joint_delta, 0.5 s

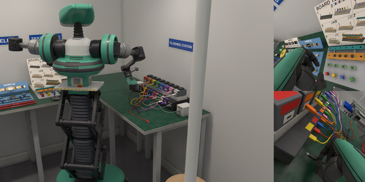R joints 78 33 -111 66 -94 95 0, 451 -305 29, 4 -5 -100, -79 -61 0, 0, tips 17 41 106, 19 55 108, 6 45 63, -11 43 56, -22 42 51. L joints 101 78 -105 130 -122 107 -56, 375 360 247, -1 1 -100, -25 -97 0, 8, tips 18 -31 107, 18 -64 108, 6 -44 75, -10 -40 66, -21 -39 59. Torso joints 345. Base. Camera -1654 -577 763, 94 11 -32, 12 -99 0

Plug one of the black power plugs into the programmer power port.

Rt504522484i505479484m500500500r500500500l500500500 L500500500500500500500501t500500500i500500500m500500500r500500500l500500500
